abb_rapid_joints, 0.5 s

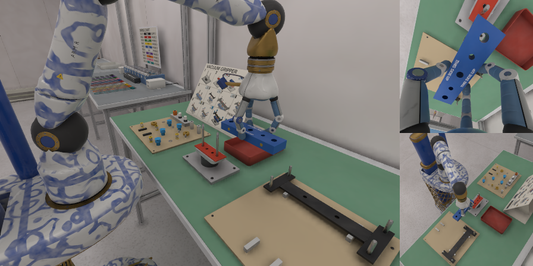R joints 31 20 4 90 -2 70 -28, 475 -220 1040, 0 0 -100, 100 2 0, 52, tips 0 -41 147, 26 16 145, -26 15 145. Torso joints 505. Base. Camera 92 -544 1269, 49 75 -44, 83 -56 -1
MoveAbsJ [31.3,20.5,4.4,89.5,-1.7,69.8,-27.9], vmax, fine, tool0;
g_MoveTo 51.5;
Set_thumb [0.0,-40.8,147.1];
Set_index [25.5,15.7,145.4];
Set_middle [-26.4,15.4,145.0];
Set_torso [504.7];
Set_base [0.0,0.0,0.0];

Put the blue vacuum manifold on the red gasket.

MoveAbsJ [19.6,11.5,8.8,102.7,-1.8,66.3,-10.6], vmax, fine, tool0;
g_MoveTo 36.4;
Set_thumb [0.0,-22.3,142.5];
Set_index [23.8,4.0,142.6];
Set_middle [-24.8,4.2,142.3];
Set_base [0.1,0.0,0.0];
